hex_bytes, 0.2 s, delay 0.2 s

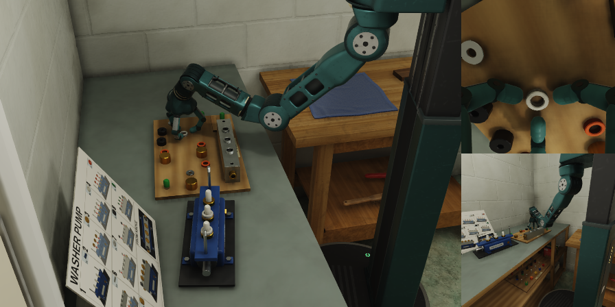R -169 917 1423, 0 100 0, 69 0 -73, 38, tips 0 -28 137, 24 14 137, -23 13 137. Base. Camera 934, -1 57 82, 100 2 0

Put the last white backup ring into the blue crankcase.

8027FC816800800800D7B8008107FF7DD7EC80081F7EA7FE800800800
